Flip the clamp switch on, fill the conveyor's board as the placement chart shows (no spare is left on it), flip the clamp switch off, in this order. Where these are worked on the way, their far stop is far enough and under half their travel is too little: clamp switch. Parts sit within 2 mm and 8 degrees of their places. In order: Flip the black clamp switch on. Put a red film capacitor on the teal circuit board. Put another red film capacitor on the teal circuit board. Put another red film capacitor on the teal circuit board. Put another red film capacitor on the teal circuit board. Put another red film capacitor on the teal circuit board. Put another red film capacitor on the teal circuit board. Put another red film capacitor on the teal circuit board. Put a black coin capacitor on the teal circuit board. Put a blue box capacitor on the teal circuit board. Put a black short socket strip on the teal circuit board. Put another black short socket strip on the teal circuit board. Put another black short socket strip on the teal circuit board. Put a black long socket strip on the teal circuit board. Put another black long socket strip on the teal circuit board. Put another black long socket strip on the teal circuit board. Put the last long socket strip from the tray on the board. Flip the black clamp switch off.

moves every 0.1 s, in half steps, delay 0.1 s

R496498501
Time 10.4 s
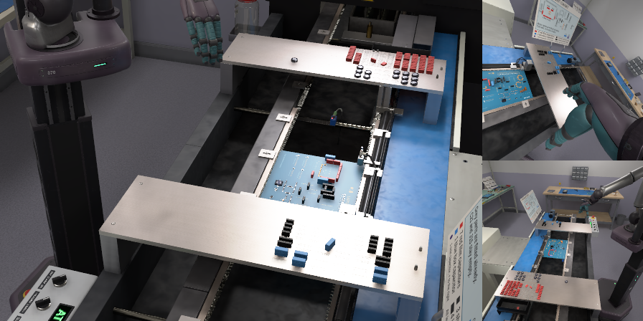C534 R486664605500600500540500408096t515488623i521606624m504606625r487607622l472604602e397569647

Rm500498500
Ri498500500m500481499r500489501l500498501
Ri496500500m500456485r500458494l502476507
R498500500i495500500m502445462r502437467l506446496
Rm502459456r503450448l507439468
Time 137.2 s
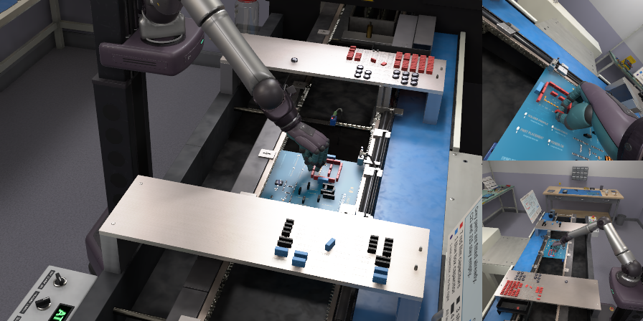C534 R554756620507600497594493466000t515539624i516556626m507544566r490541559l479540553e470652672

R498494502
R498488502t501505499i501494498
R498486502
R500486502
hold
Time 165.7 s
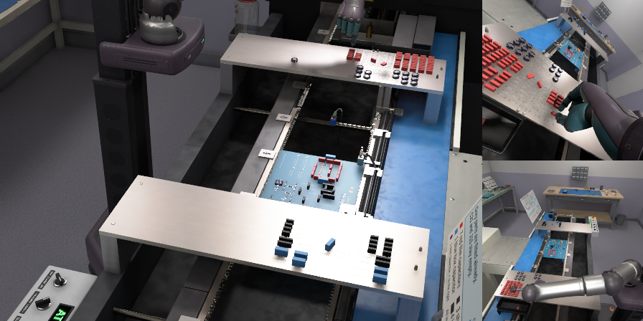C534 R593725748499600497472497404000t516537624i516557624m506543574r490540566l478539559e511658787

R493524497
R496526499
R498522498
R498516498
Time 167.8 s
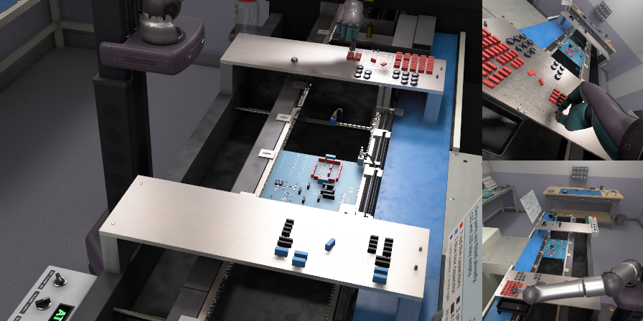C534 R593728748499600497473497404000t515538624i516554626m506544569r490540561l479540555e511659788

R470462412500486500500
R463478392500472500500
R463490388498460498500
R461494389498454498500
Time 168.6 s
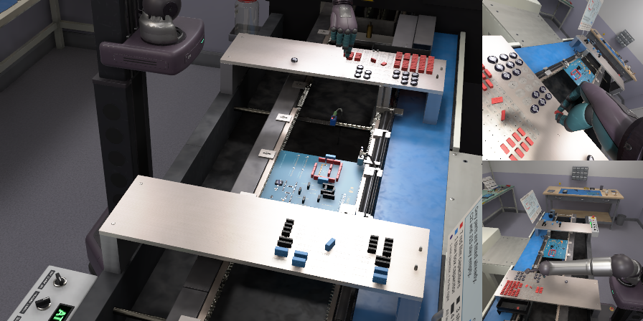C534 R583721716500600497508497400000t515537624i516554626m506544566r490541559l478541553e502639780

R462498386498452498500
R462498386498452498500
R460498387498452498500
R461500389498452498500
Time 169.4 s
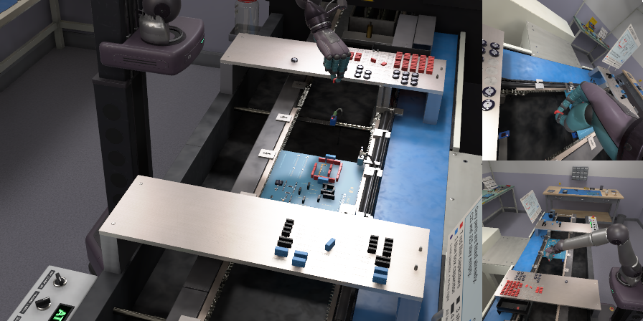C534 R571722678503600496561495421000t515537624i516554626m506544566r490541559l478541553e493622746

R468522408500460498500e454498357
R470528413500462498500e449510352
R470534413500460498500e445522351
R470540413500458498500e438536346
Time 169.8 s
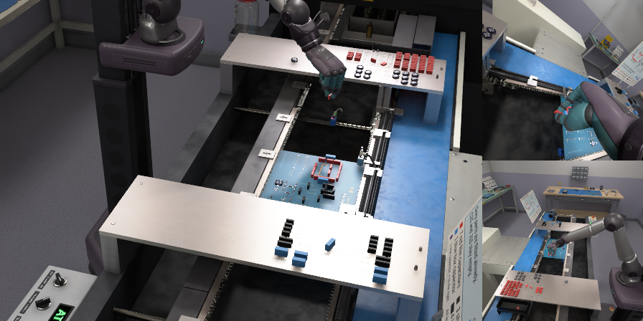C534 R566726661504600497578495438000t516537625i516554626m506544566r490542559l478541553e486621722

R470546408500456498500e429554341
R469550402501458496500e428568345
R466554396501468496500e439578364
R467560402501480496500
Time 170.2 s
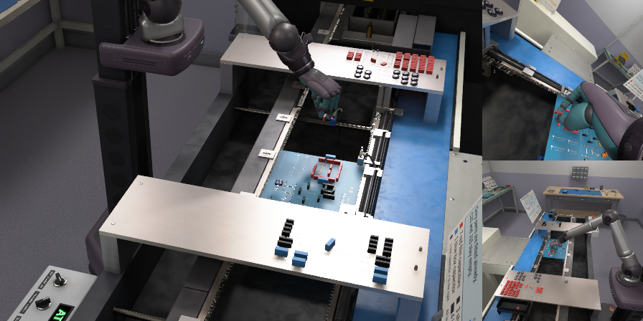C534 R561733645505600497591494460000t516537625i516554626m506544566r490542559l478541553e476629696

R471568417
R479570443
R489562469
R494546489500500500500
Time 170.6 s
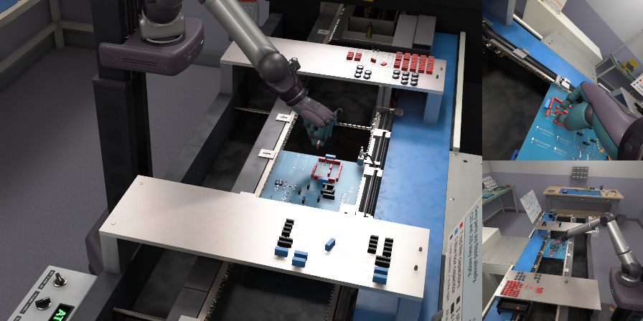C534 R557744630507600499594493468000t516537625i516554626m506544566r490542559l478541553e470642679

hold
R498510502
hold
hold
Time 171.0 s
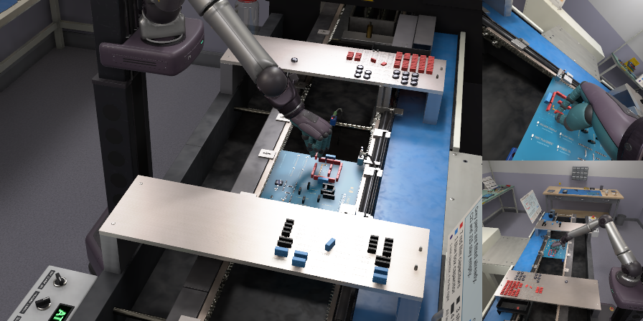C534 R556751628507600499595493468000t516537625i516554626m506544566r490542559l478541553e470646676

hold
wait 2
R501496506
hold
hold
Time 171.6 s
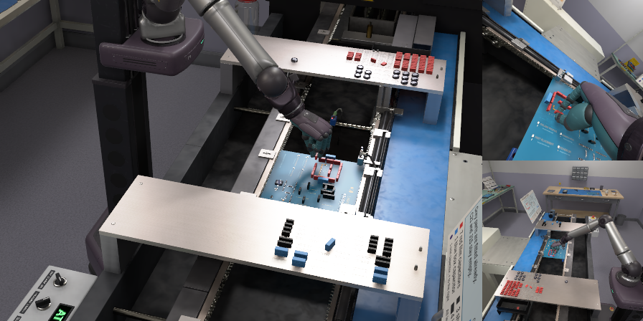C534 R556751629507600499594493468000t516537625i516554626m506544566r490542559l478541553e470646676

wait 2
R500504502500498500500
R501508504
R501514504500498500500
R500514502
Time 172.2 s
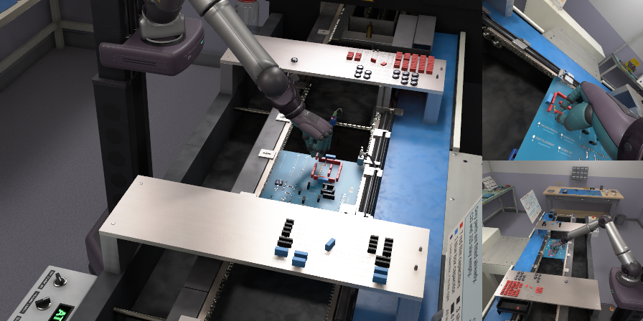C534 R557751629507600499595493469000t516537625i516554626m506544566r490542559l478541553e470647676

R498514502
R498510502
R498508502
hold
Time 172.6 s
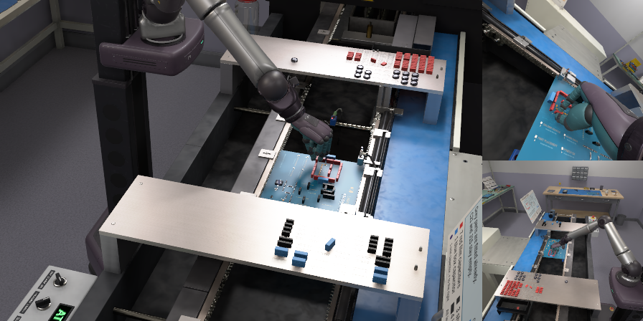C534 R557754629507600499595493469000t516537625i516554626m506544566r490542559l478541553e470648675

R498504502
hold
R498502502
hold
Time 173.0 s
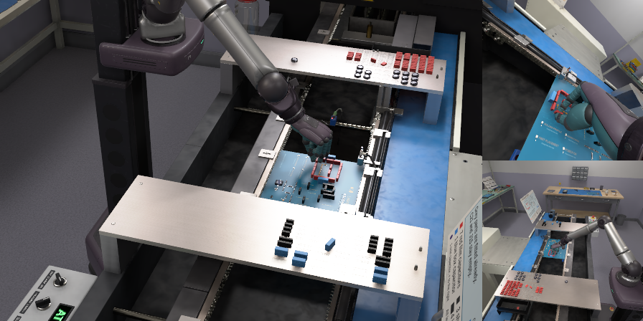C534 R557755629507600499595493469000t516537625i516554626m506544566r490542559l478541553e470649674

R500500500
hold
R500500502
hold
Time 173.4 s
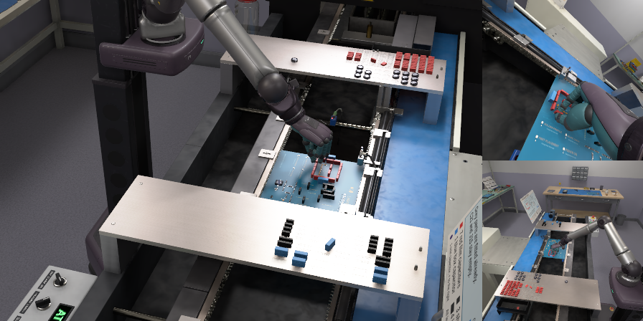C534 R557755629507600499595493469000t516537625i516554626m506544566r490542559l478541553e470649674

R499500504
R497498505
R495498505
R494498501
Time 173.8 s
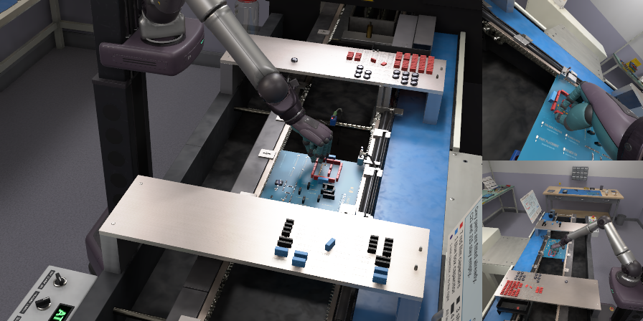C534 R557755629507600499595493469000t516537624i516554626m506544566r490542559l478541553e470649674

Rt501507498i501494498
R498500498
R500500498
R502500500
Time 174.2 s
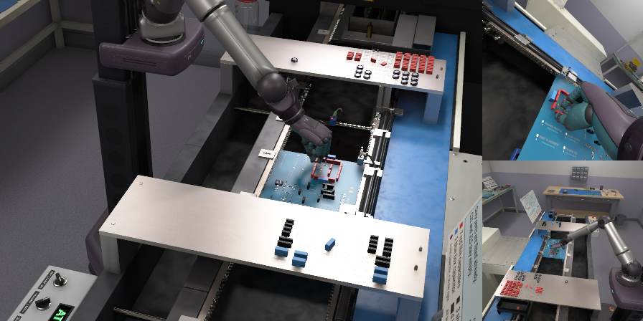C534 R557755629507600499595493469000t516538624i516554626m506544566r490542559l478541553e470649674

hold
R501502504
R499502504
hold
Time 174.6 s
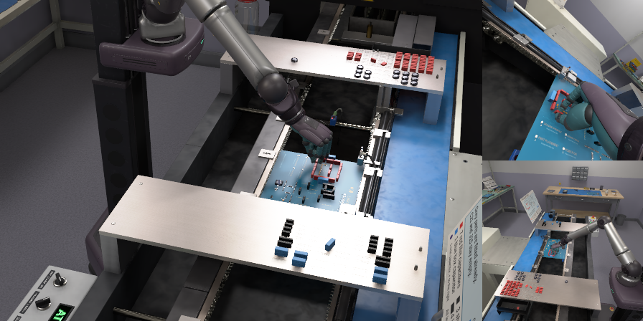C534 R557755629507600499595493469000t516538624i516554626m506544566r490542559l478541553e470650674

hold
R499496504
R499490504
R498486502
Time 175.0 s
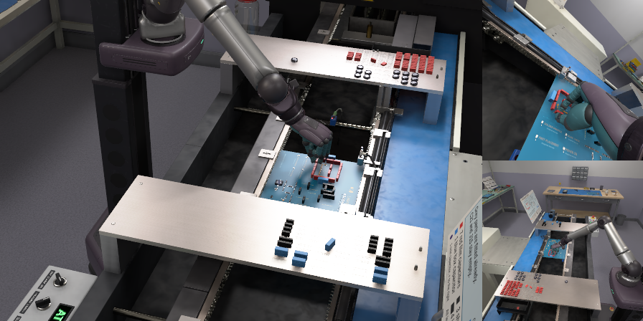C534 R557755629507600499595493469000t516538624i516554626m506544566r490542559l478541553e470649674

R498486502
R498490502
hold
hold
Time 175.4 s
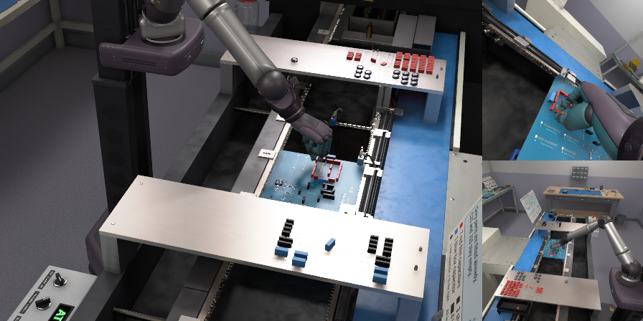C534 R557754629507600499595493469000t516538624i516554626m506544566r490542559l478541553e470648675

hold
R498502502
R498504502
R498506502
R498504502
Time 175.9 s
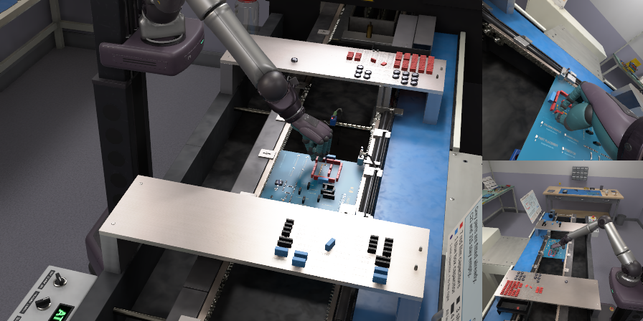C534 R557754629507600499595493469000t516538624i516554626m506544566r490542559l478541553e470648674

R498504502
R498502500
R498502500
hold
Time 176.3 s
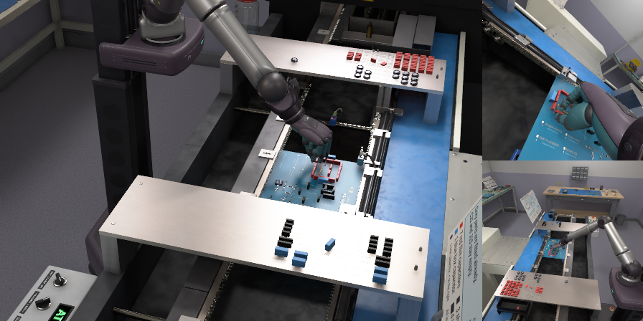C534 R557755629507600499595493469000t516538624i516554626m506544566r490542559l478541553e470649674

R500500500
hold
R500500502
R501500506
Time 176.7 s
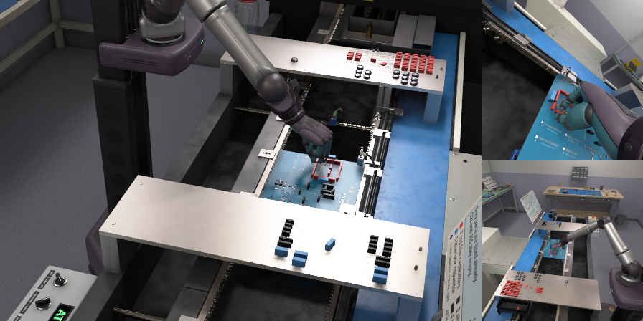C534 R557755629507600499595493469000t516538624i516554626m506544566r490542559l478541553e470650674

R499500506
R497500507
R494498503
hold
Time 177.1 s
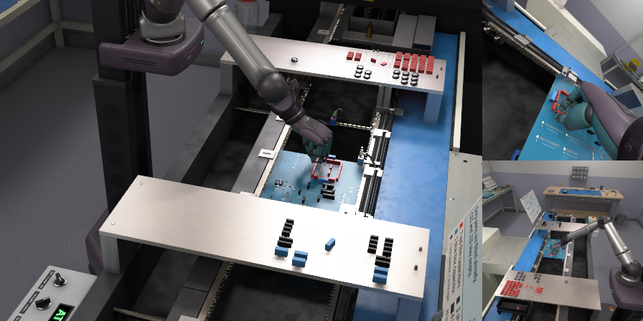C534 R557755629507600499595493469000t516538624i516554626m506544566r490542559l478541553e470649674

R496500499
hold
R500498498
R502498500
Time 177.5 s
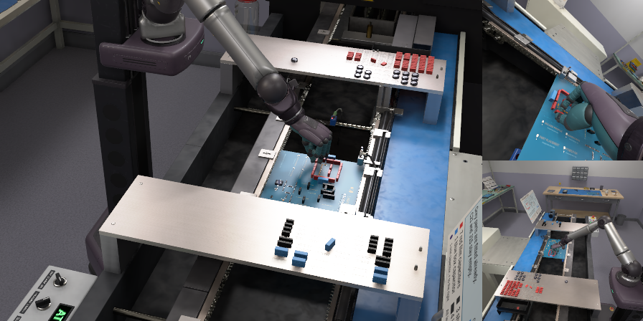C534 R557755629507600499595493469000t516538624i516554626m506544566r490542559l478541553e470649674

R500500502
R499502504
hold
R498502502
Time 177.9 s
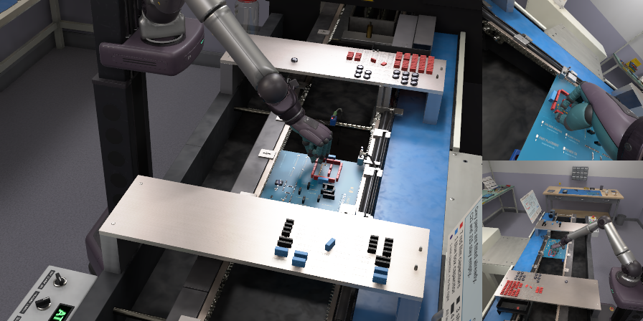C534 R557755629507600499595493469000t516538624i516554626m506544566r490542559l478541553e470650674

hold
hold
R498496502
R498490502
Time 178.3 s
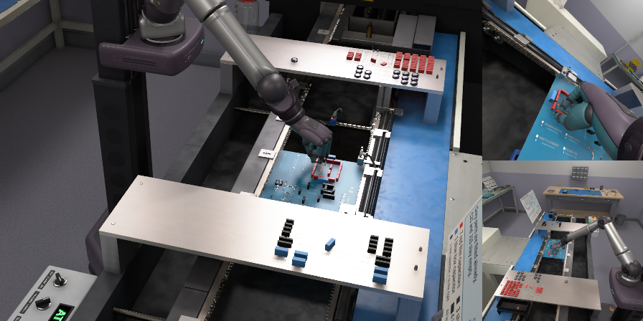C534 R557755629507600499595493469000t516538624i516554626m506544566r490542559l478541553e470650674

R498488502
R498486502
hold
hold
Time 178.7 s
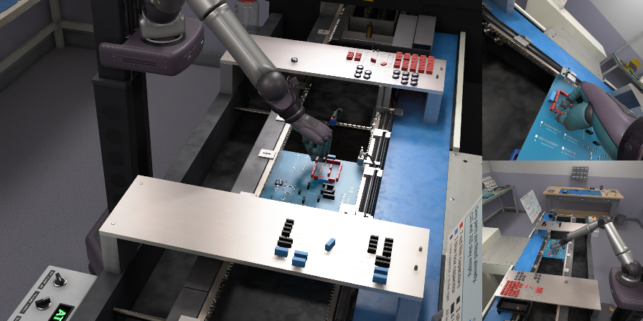C534 R557754629507600499595493469000t516538624i516554626m506544566r490542559l478541553e470649674

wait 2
R498500502
R498504502
R499506504
R498506502
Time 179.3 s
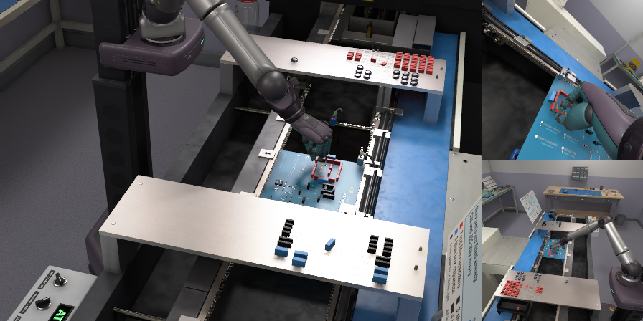C534 R557754629507600499595493469000t516538624i516554626m506544566r490542559l478541553e470648674

hold
R498502500
hold
R500502500
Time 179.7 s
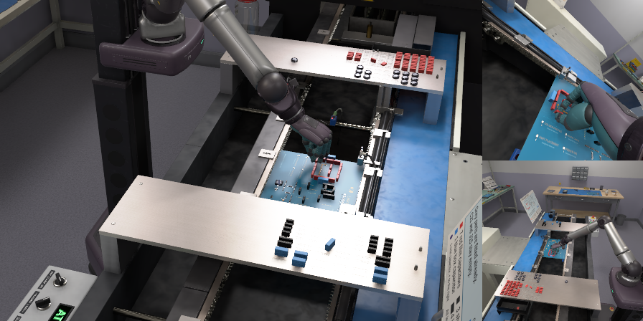C534 R557755629507600499595493469000t516538624i516554626m506544566r490542559l478541553e470649674

hold
R502500502
R501500504
hold
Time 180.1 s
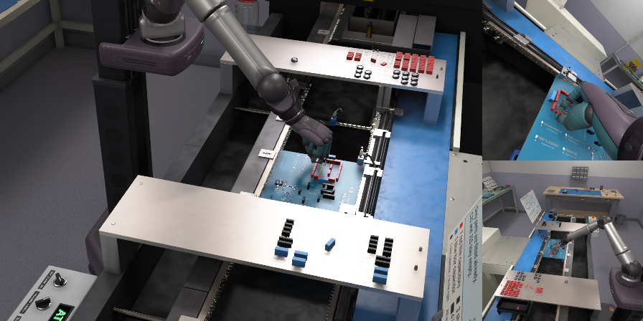C534 R557755629507600499595493469000t516538624i516554626m506544566r490542559l478541553e470650674

R497500505
hold
R494500503
hold
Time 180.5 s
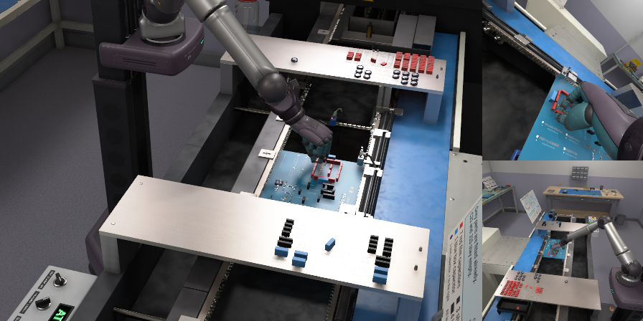C534 R557755629507600499595493469000t516538624i516554626m506544566r490542559l478541553e470649674

R496500501
R498498498
R500498498
R500498500
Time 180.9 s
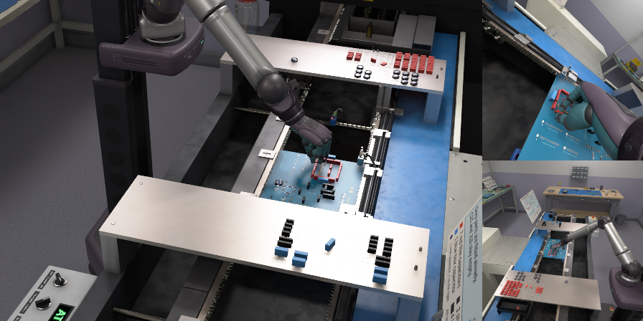C534 R557756629507600499595493469000t516538624i516554626m506544566r490542559l478541553e470650674

hold
R501500504
hold
R499500504
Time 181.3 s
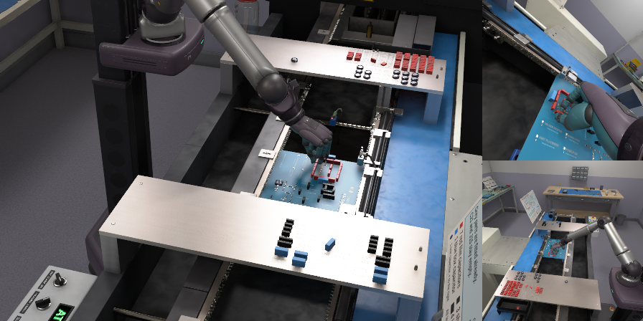C534 R557756629507600499595493469000t516538624i516554626m506544566r490542559l478541553e470650674

hold
hold
hold
Rt500503499i501497499
Rt500501500i500499500
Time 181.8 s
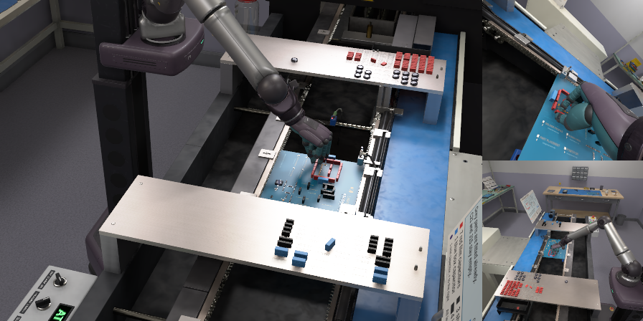C534 R557756629507600499595493469000t516538624i516554626m506544566r490542559l478541553e470650674

Rt500498500i500502500
Rt500496500i499504500
Rt500493500i499508499m500500502r500500502l500500501
Ri499507499m500500505r500498503l500500502
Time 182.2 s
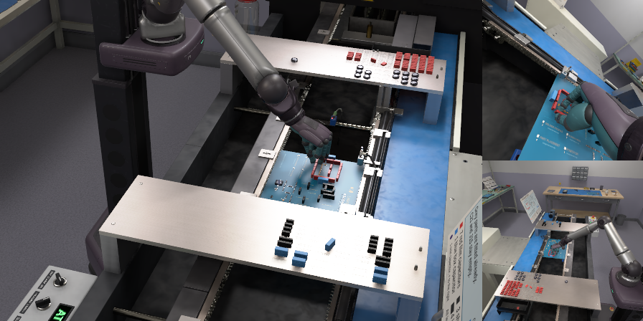C534 R557756629507600499595493469000t516536624i516556626m506544566r490542559l478541553e470650674

Rt500498500i500504500m500500505r500498503
Ri500501500m500500505r500498503l500500502
Ri500499500m500500502r500500502
Rm500500502r500500502l500500502
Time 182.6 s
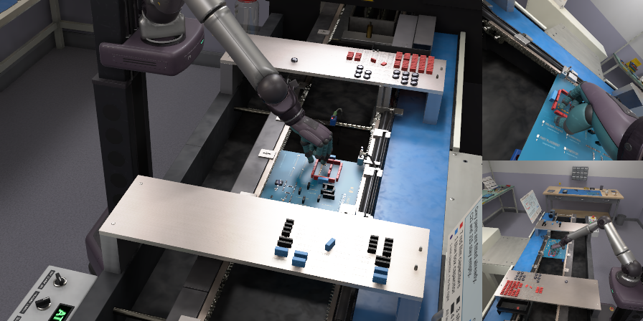C534 R557756629507600499595493469007t516531624i516563626m506543572r490540563l478540556e470650674

R498496502m500500502r500500502
R498490500r500500502l500500502
R498480500l501499502
R498470502
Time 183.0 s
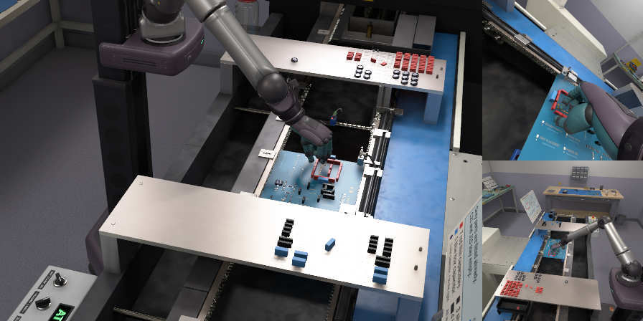C534 R557755629507600499595493469006t516532624i516562625m507543574r490540566l478540558e470650674

R498460502
R498450502
R498450502
R500454502
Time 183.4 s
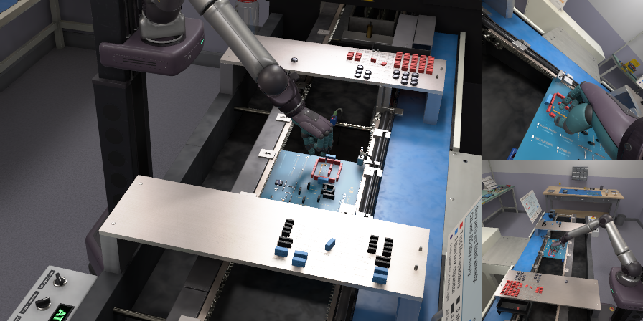C534 R557748629507600499595493469006t516532624i516562625m507543574r490540566l479540559e470646676

R501468504
hold
hold
hold
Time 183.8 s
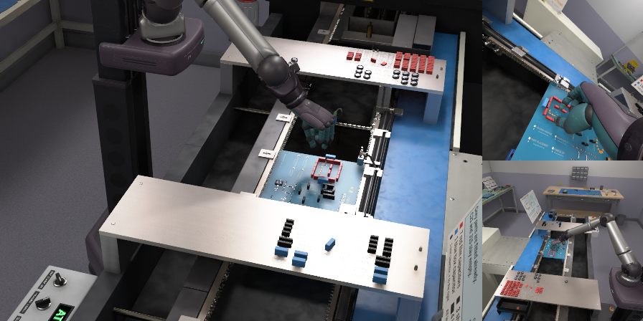C534 R557744629507600499595493469006t516532624i516562625m507543574r490540566l479540559e469642679

hold
Rt499496501i499506501
Rt499482502i498521502
Rt500468501i499535500
Rt501464498i500535497
Rt500473496i501523496
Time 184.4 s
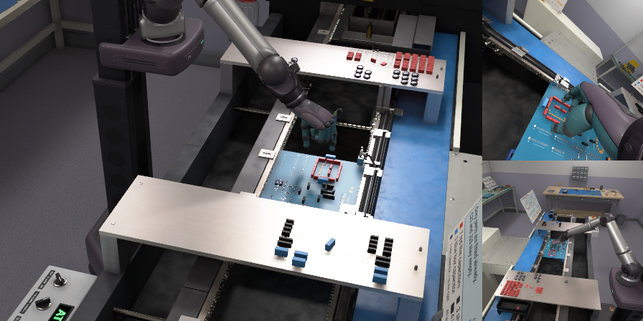C534 R557744629507600499595493469043t515509627i514590627m507543574r490540566l479540559e469642679

Rt500485497
hold
hold
hold
R498478502t500505502i500490502
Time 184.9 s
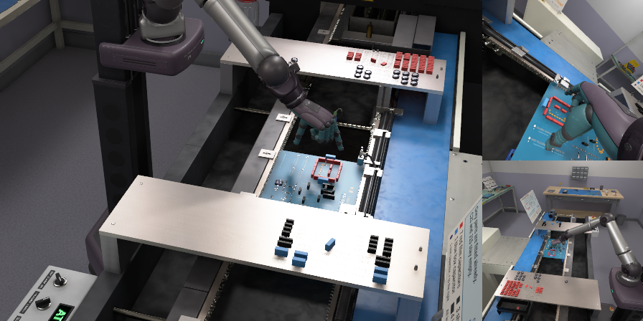C534 R557744629507600499595493469072t515488623i515605624m507543574r490540566l479540559e469642679

R499456506t500512502i500483499
R511436529i500485497
R521430555t500511500i500488488
R535434584500498502500i501488484
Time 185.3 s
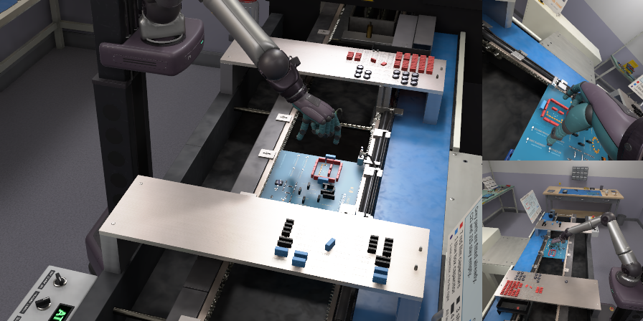C534 R557738630507600499595493469055t515496625i515589623m507543574r490540566l479540559e469639682

R542440599i501489487
R545448608t500501497i502490494
R545452610t500506492i501491499
R546460612500498502500t501512484i501495500
